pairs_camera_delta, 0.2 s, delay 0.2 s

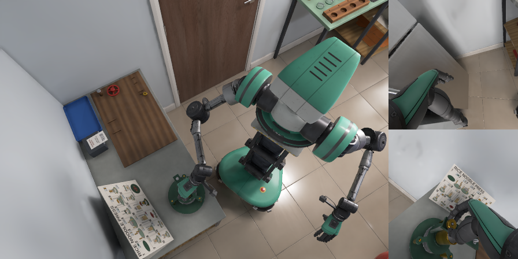R -28 322 1313, 5 38 92, -82 55 -18, 17, tips 12 31 123, 24 61 125, 5 64 125, -10 43 56, -22 42 51. L 650 498 1370, 6 37 93, 49 -82 30, 96, tips 15 12 123, 21 -101 126, 4 -106 126, -13 -107 122, -28 -104 102. Base. Camera 1609, -5 -39 -92

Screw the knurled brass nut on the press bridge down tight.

R: position x=-2 y=-1 z=+1 rotation rx=-0.5 ry=-3.3 rz=-7.9 grip=-15 thumb thumb_x=+9 thumb_y=+25 thumb_z=-9 index index_x=-3 index_y=-13 index_z=-5 middle middle_x=+0 middle_y=-12 middle_z=-5 ring ring_x=+0 ring_y=+0 ring_z=+0 little little_x=+1 little_y=+0 little_z=+0 | L: position x=-1 y=-1 z=+0 rotation rx=-0.1 ry=+0.0 rz=+0.0 thumb thumb_x=+0 thumb_y=+0 thumb_z=+0 index index_x=+0 index_y=-4 index_z=-1 middle middle_x=+0 middle_y=+0 middle_z=+0 little little_x=+0 little_y=+0 little_z=+0 | base forward=+0 left=+0 turn_left=+0.0
